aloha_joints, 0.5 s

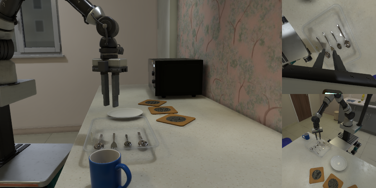R joints 24 37 16 98 -13 47 -63, 523 -109 162, -1 0 -100, 88 -48 0, 32. Torso joints 198. Camera 679 -904 349, -5 98 -19, 100 5 -2
[0.426, 0.639, 0.286, 1.715, -0.232, 0.827, -1.102, 0.25, 0.198]

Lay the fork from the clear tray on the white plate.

[0.425, 0.754, 0.341, 1.746, -0.367, 0.701, -1.363, 0.25, 0.198]
